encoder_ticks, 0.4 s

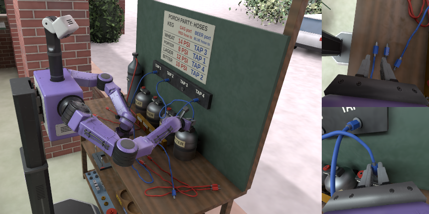R joints 57 67 116 99 38 20 29, 683 -297 249, 90 32 -29, 34 -94 2, 18. L joints 84 -11 73 81 45 121 138, 360 -72 69, 3 42 -91, 100 -6 0, 31. Torso joints 758. Base. Camera -166 -1292 984, 48 75 -45, 86 -50 8
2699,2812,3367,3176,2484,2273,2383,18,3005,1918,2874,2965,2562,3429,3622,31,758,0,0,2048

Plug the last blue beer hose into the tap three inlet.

2757,2839,3347,3206,2544,2317,2338,0,3006,1918,2875,2969,2562,3430,3624,31,758,0,0,2048
